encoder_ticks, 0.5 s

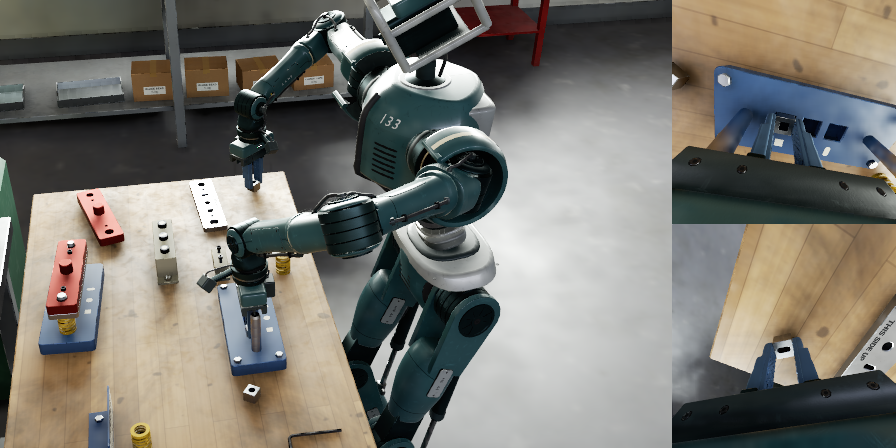R joints 101 97 -125 127 -106 72 -90, 279 -401 24, 0 -1 -100, 84 55 -1, 24. L joints 105 32 -128 107 -86 58 -116, 420 147 40, 0 0 -100, -11 -99 0, 23. Torso joints 452. Base. Camera 703 1416 1154, -28 -78 -56, -95 32 2
3195,3147,626,3490,840,2867,1022,24,3239,2416,597,3271,1073,2713,724,23,452,0,0,2048

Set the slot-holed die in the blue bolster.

3196,3148,627,3490,841,2868,1021,0,3237,2415,596,3271,1071,2711,726,38,452,0,0,2048
